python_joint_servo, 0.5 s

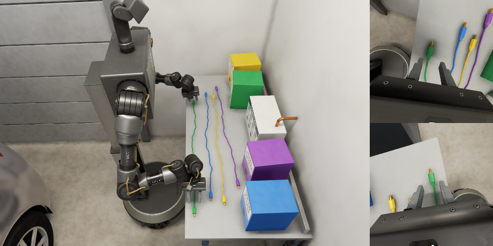R joints -16 26 -4 119 -7 -107 112, 299 -439 66, -3 -45 -89, -100 7 0, 40. L joints -10 20 -19 123 -10 -103 121, 345 291 68, 18 26 -95, 98 -6 17, 40. Torso joints 937. Base. Camera 277 -959 1234, 0 66 -75, 100 -5 -4
right.servo_j([-0.280, 0.462, -0.073, 2.078, -0.128, -1.863, 1.953])
right.gripper.move(0.040)
left.servo_j([-0.171, 0.357, -0.331, 2.143, -0.182, -1.792, 2.119])
left.gripper.move(0.040)
torso.move(0.937)
base.move(0.000, 0.000, 0.000)

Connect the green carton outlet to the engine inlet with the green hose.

right.servo_j([-0.288, 0.478, -0.087, 1.996, -0.130, -1.772, 1.975])
left.servo_j([-0.047, 0.413, -0.507, 1.990, -0.271, -1.880, 2.315])
